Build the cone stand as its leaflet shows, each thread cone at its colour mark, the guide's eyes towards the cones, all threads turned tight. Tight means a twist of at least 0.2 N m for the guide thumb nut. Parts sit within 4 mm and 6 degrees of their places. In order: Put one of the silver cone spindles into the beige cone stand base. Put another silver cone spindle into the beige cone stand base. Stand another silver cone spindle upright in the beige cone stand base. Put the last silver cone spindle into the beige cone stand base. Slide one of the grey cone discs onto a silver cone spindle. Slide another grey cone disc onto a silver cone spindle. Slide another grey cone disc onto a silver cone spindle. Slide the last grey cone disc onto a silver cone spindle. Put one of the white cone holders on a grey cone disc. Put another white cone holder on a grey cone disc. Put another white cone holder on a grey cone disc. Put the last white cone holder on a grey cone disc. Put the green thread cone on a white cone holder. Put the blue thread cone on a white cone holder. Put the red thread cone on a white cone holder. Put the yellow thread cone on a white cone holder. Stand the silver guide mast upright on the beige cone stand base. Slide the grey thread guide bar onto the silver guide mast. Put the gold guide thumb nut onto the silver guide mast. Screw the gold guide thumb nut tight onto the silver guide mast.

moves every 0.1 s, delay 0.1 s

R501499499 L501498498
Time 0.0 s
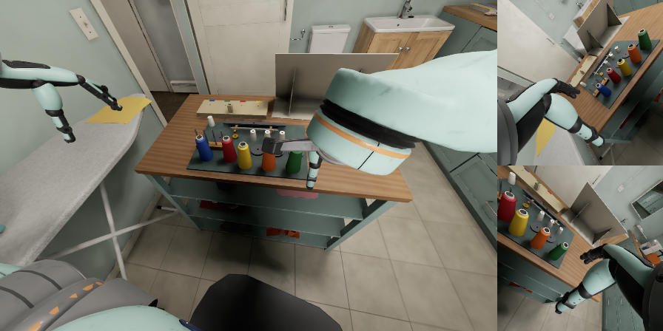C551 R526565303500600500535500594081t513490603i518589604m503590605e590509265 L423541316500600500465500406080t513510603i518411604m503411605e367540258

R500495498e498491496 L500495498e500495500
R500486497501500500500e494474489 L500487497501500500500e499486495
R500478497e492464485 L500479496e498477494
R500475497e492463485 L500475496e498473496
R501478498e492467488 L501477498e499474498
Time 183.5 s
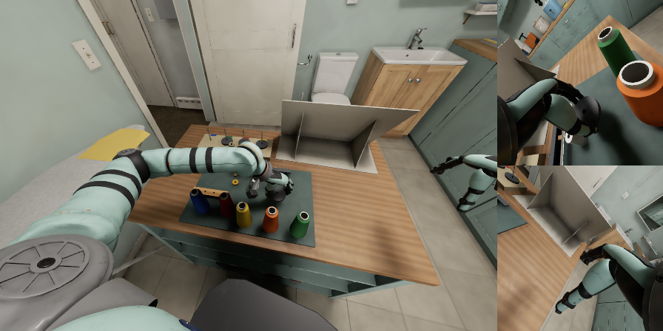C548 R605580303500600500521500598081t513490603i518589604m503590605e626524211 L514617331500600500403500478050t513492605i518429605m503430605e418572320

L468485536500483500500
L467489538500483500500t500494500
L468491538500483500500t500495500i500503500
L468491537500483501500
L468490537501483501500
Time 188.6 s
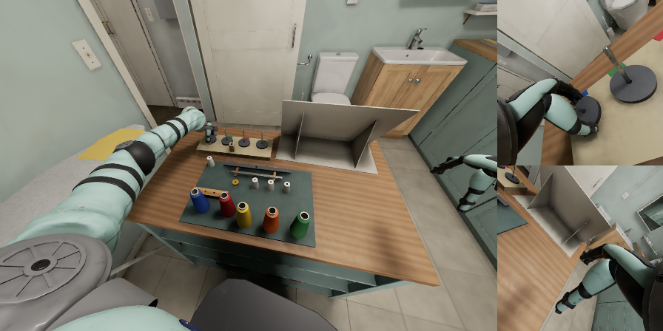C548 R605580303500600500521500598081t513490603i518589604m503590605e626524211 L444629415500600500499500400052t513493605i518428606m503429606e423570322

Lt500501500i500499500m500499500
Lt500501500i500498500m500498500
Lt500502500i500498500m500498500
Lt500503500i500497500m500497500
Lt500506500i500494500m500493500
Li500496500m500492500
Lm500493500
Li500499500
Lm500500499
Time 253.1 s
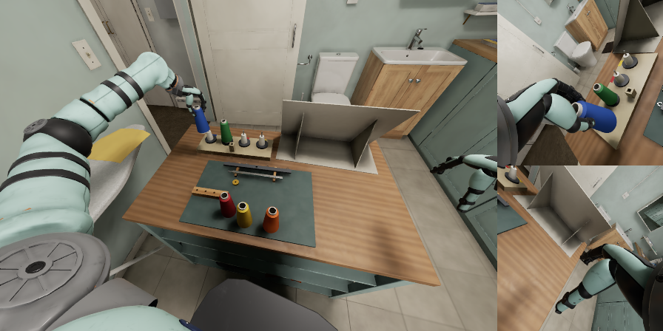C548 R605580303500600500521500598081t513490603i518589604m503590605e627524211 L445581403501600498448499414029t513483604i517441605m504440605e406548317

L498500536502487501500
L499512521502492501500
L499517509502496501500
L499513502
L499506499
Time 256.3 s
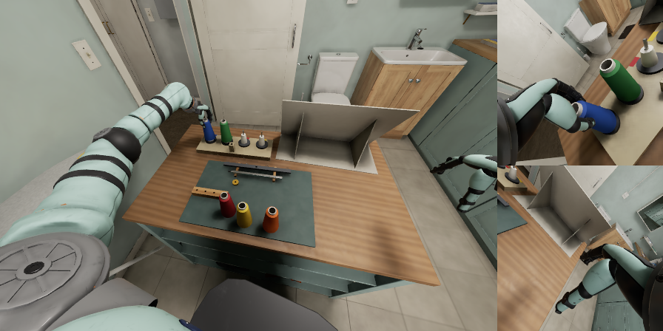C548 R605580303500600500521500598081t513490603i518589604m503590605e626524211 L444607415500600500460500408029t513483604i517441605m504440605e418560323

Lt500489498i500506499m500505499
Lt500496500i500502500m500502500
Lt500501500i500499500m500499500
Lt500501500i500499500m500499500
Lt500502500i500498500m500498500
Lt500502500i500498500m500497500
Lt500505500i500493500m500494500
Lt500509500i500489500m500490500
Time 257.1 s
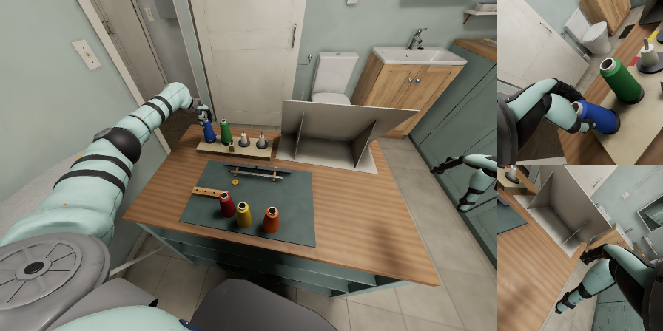C548 R605580303500600500521500598081t513490603i518589604m503590605e626524211 L444607415500600500460500408038t513487605i518437605m504435605e418560323

L500498498t500507500
hold
hold
hold
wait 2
L500495498
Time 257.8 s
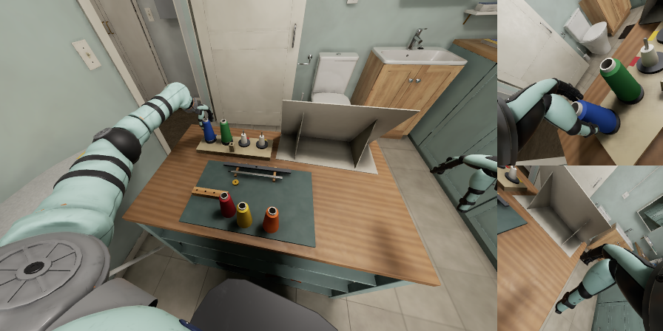C548 R605580303500600500521500598081t513490603i518589604m503590605e626524211 L444607415500600500460500408053t513494605i518428605m504428605e418561323

L500483498
L500469497e497484501
L503461488500503500500e487481497
L506460478500507500500e479483492
L510475464500512500500
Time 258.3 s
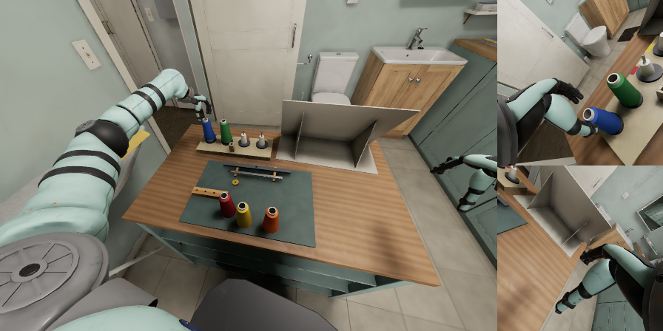C548 R605580303500600500521500598081t513490603i518589604m503590605e626524211 L446592410500600501456501410053t513494605i518428605m504427605e411553320

L513492453499516499500
L515500448499518499500
L516501447499519499500
L516501448498519499500
L516501448498518500500
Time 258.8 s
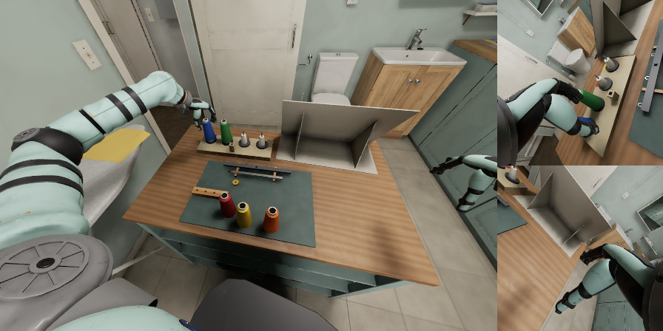C548 R605580303500600500521500598081t513490603i518589604m503590605e627524211 L454591384500600501429501429053t513494605i518428605m504427605e394550309

L515502447499518500500
L515501447499519499500
L516501448498519499500
L516501448498518500500
L516501448499518500500
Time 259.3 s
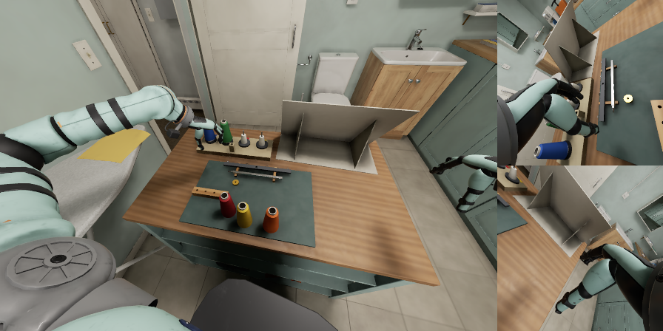C548 R605580303500600500521500598081t513490603i518589604m503590605e627524211 L463592355500600501410500457053t513494605i518428605m504427605e385546300

L515501448499518499500
L515501448499518499500
L515502449499519500500
L515505451499518500500
L514508456499515499500e501503502
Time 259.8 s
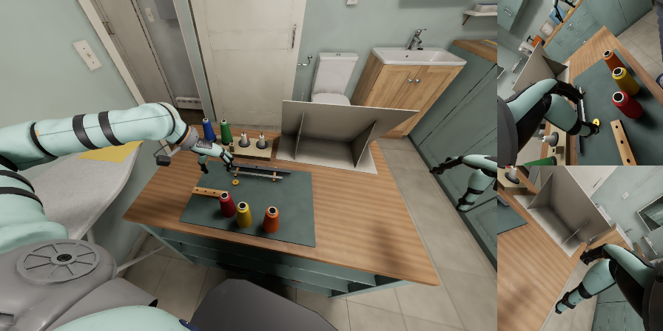C548 R605580303500600500521500598081t513490603i518589604m503590605e627524212 L471594328500600501400500490053t513494605i518428605m504427605e383543296

L509515469499511499500
L505520482499506500500
L502517491499503500500
L501510497
L500504499
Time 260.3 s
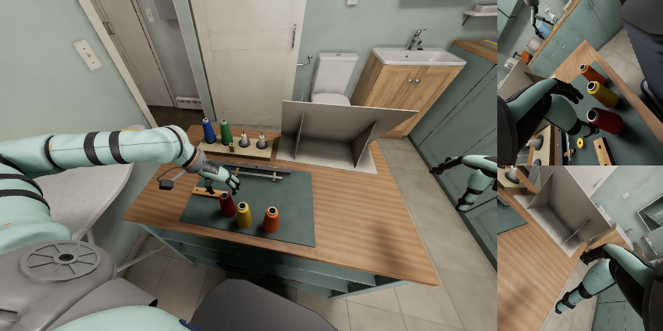C548 R605581303500600500521500598081t513490603i518589604m503590605e627524212 L474603318500600500400500501053t513494605i518428605m504427605e383548297

hold
L500499499
L500499499
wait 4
L499499499
L499499500
hold
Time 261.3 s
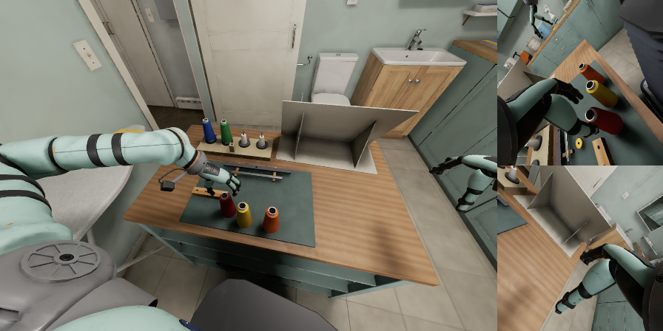C548 R605581303500600500521500598081t513490603i518589604m503590605e627524212 L474603319500600500400500501053t513494605i518428605m504427605e383548297

L500499499
hold
L500501499
L499510499
L499519499
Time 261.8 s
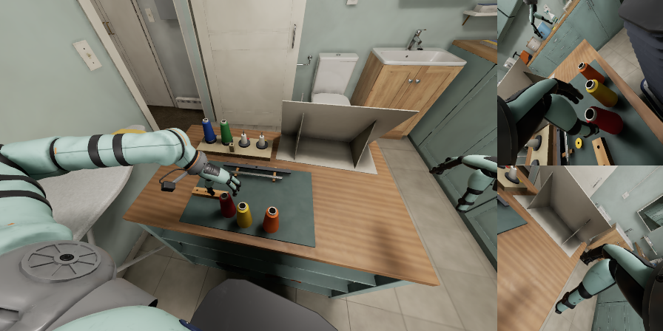C548 R605581303500600500521500598081t513490603i518589604m503590605e626524212 L474606319500600500400500501053t513494605i518428605m504427605e383550298

L499521500
L500518500
L500509499
hold
hold
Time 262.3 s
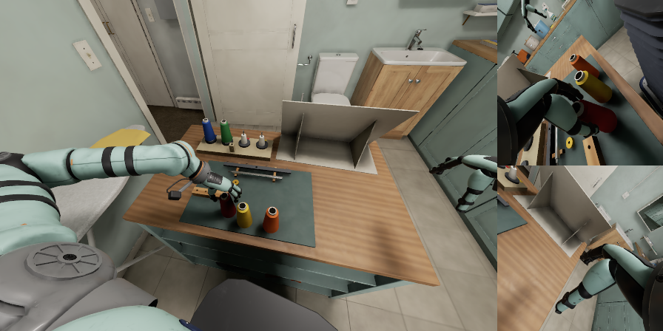C548 R605581303500600500521500598081t513490603i518589604m503590605e627524212 L474614319500600500400500501053t513494605i518428605m504427605e384555298

Lt500497500i500503500m500503500
Lt500492500i500509500m500508500
Lt500488500i500512500m500512500
Lt500489500i500510500m500511500
L500499499t500496499i500502499m500501499
Lt500493498i500504499m500501499
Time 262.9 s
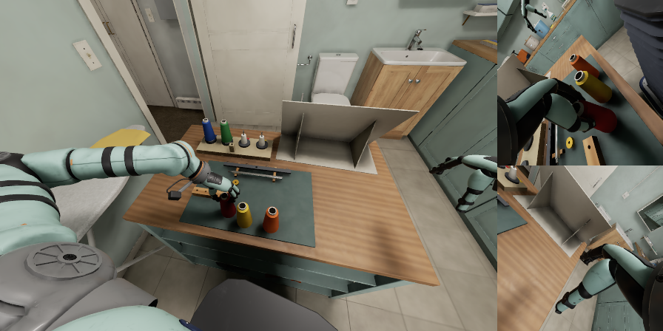C548 R605581303500600500521500598081t513490603i518589604m503590605e627524212 L474614319500600500400500501033t513484605i518438605m504438606e384555298

Lt500489498i500507499m500502499
Lm500504499
Lt501489498i499508498m500505499
L499499499t501488498i499509498m500506499
hold
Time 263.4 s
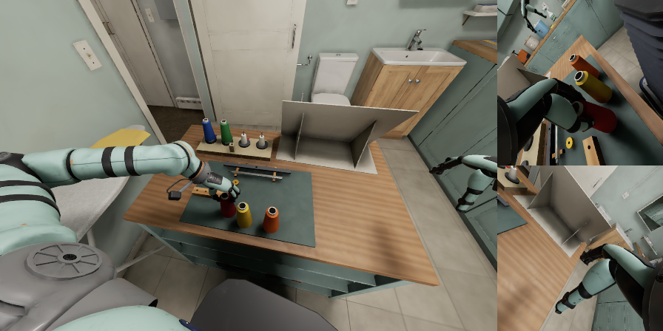C548 R605581303500600500521500598081t513490603i518589604m503590605e627524212 L474614319500600500400500501030t513482604i518440605m503439605e384555298

L500496500t501487497
L500484502500499500500
L501472506500498500500
L503469520500495500500
L505471535500491500500
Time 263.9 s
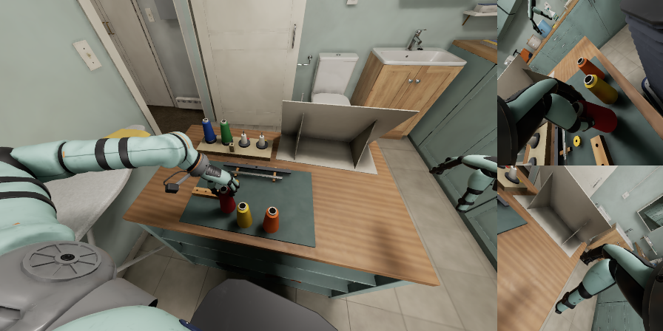C548 R605581303500600500521500598081t513490603i518589604m503590605e627524212 L475604324500600500400500497030t513482604i518440605m503439605e384550299

L507477543500489500500
L507482547500488500500
L507484548501487500500
L507485547501487500500
L507484547501487500500
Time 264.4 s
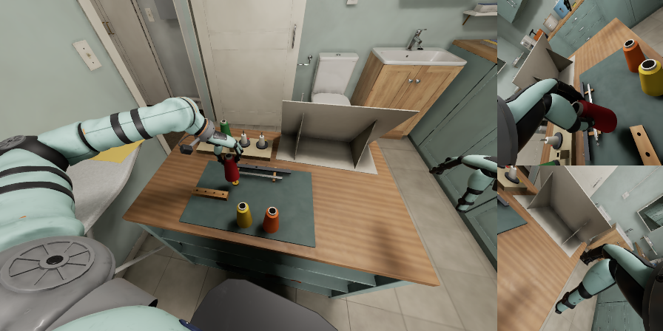C548 R605581303500600500521500598081t513490603i518589604m503590605e626524211 L479594349500600499403500475030t513482604i518440605m503439605e393552308

L507484548501487500500
L507484548502487500500
L507484548502487500500
L506485548501487500500
L506485548501487500500
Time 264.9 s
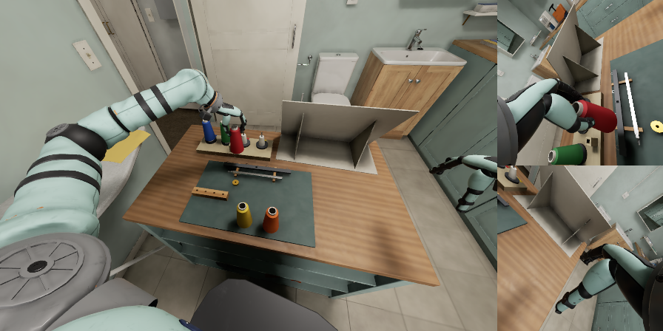C548 R605581303500600500521500598081t513490603i518589604m503590605e626524211 L483586377500600498412500452030t513482604i518440605m503439605e408553319

L507484548502487500500
L507485547502487501500
L507489544502487501500
L506496539502489500500
L503508526502492500500
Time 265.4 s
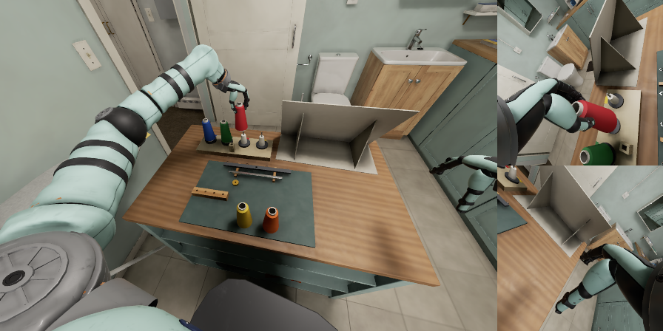C548 R605581303500600500521500598081t513490603i518589604m503590605e626524211 L487581402501600498425500433030t513482604i518440605m503439605e430549327

L501517513502495501500
L499515505
L499509500
L499504499
hold
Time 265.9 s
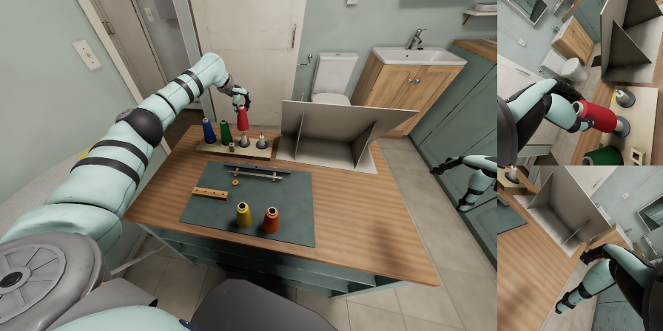C548 R605581303500600500521500598081t513490603i518589604m503590605e626524211 L487587406500600500428500430030t513482604i518440605m503439605e434552327

hold
hold
L499498498
hold
hold
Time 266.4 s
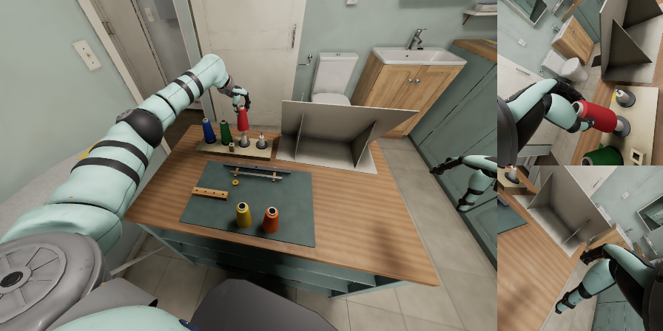C548 R605581303500600500521500598081t513490603i518589604m503590605e626524211 L487588406500600500428500430030t513482604i518440605m503439605e434552327

hold
L499500499
L498503500
L498509499
L499515499
L499523499
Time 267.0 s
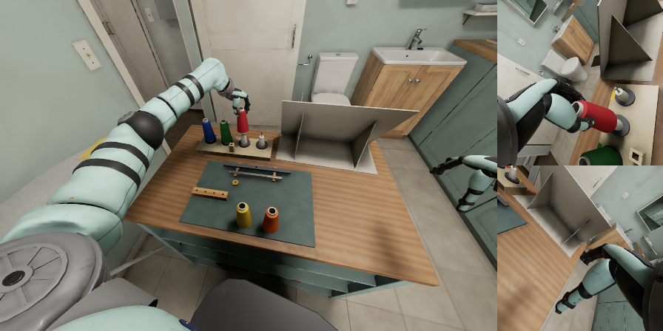C548 R605581303500600500521500598081t513490603i518589604m503590605e626524211 L487592407500600500428500430030t513482604i518440605m503439605e434555327

L499528498
L500528498
L499523499
L499514498
L500506498
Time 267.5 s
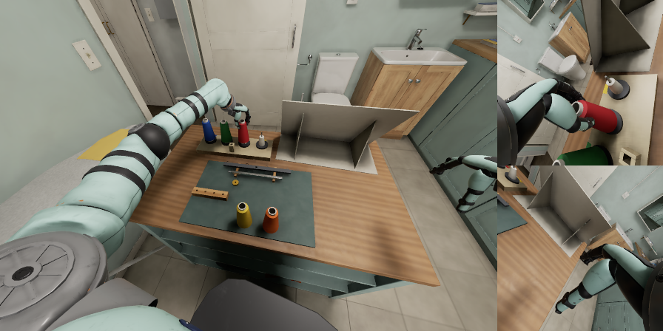C548 R605581303500600500521500598081t513490603i518589604m503590605e626524211 L487606407500600500428500430030t513482604i518440605m503439605e435562326

L499502498
hold
hold
hold
Lt500494499i500504499m500503499
Lt500499500i500500501m500500501
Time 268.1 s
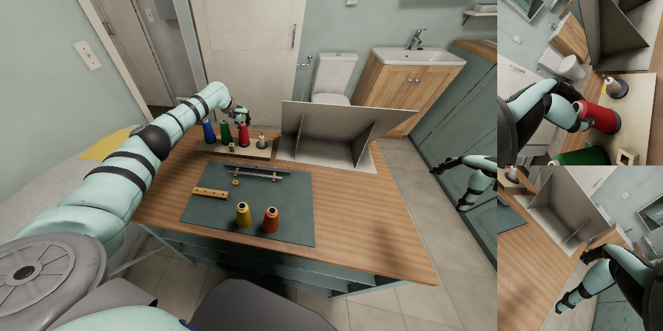C548 R605581303500600500521500598081t513490603i518589604m503590605e626524211 L487607407500600500428500430031t513483604i518440605m503439605e435562327

Lt500501500i500499500m500499500
Lt500501500i500498500m500498500
Lt500502500i500498500m500498500
Lt500502500i500497500m500497500
Lt500508500i500492500m500492500
Lt500509500i500491500m500491500
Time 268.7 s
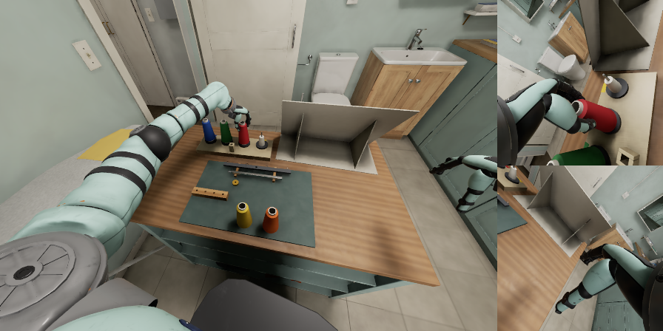C548 R605581303500600500521500598081t513490603i518589604m503590605e626524211 L486607407500600500428500430040t513487604i518434605m503434605e435562326

hold
hold
hold
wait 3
L500490498
L500476498
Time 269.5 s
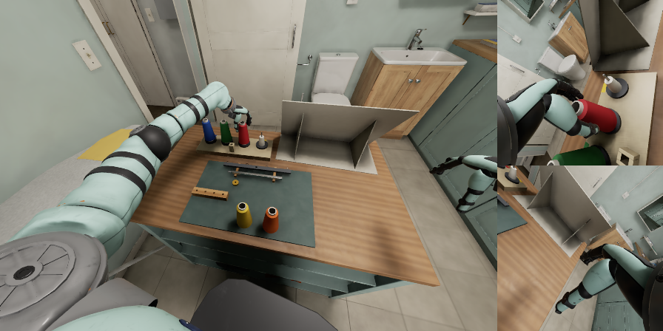C548 R605581303500600500521500598081t513490603i518589604m503590605e626524211 L487607407500600500428500430054t513494604i518428605m503427605e435561326

L499465493500502500500e493483502
L499459484500505500500e484481500
L500466471500510500500
L500483458500515500500
L499496450499517499500
